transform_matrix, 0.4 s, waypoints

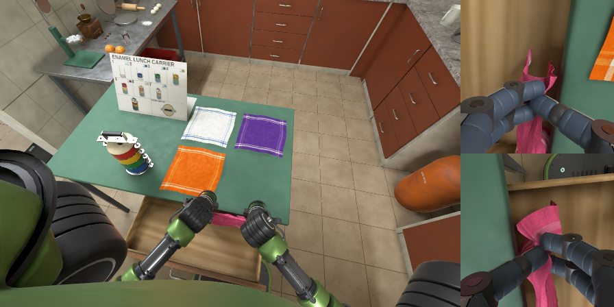R 287 -39 865, -1 0 -100, -100 0 1, 0, tips 0 1 142, 12 11 145, -12 13 144. L 288 139 865, 0 0 -100, 100 -1 0, 0, tips 0 3 140, 12 -2 145, -12 -7 142. Base. Camera 98 14 1653, 52 11 -85, 21 -98 0
right matrix: -0.004 -1.000 -0.005 0.287 -1.000 0.004 0.000 -0.039 0.000 0.005 -1.000 0.865; gripper: 0.000; thumb: 0.000 0.001 0.142; index: 0.012 0.011 0.145; middle: -0.012 0.013 0.144
left matrix: 0.006 1.000 -0.003 0.288 1.000 -0.006 -0.005 0.139 -0.005 -0.003 -1.000 0.865; gripper: 0.000; thumb: 0.000 0.003 0.140; index: 0.012 -0.002 0.145; middle: -0.012 -0.007 0.142
base: 0.000 0.000 0.000

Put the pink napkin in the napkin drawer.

right matrix: -0.004 -1.000 -0.004 0.308 -1.000 0.004 -0.003 -0.041 0.003 0.004 -1.000 0.852; thumb: 0.000 0.029 0.120; index: 0.012 -0.018 0.130; middle: -0.012 -0.008 0.133
left matrix: 0.005 1.000 -0.003 0.309 1.000 -0.005 0.000 0.142 0.000 -0.003 -1.000 0.852; thumb: 0.000 -0.020 0.124; index: 0.012 0.025 0.128; middle: -0.012 0.010 0.133
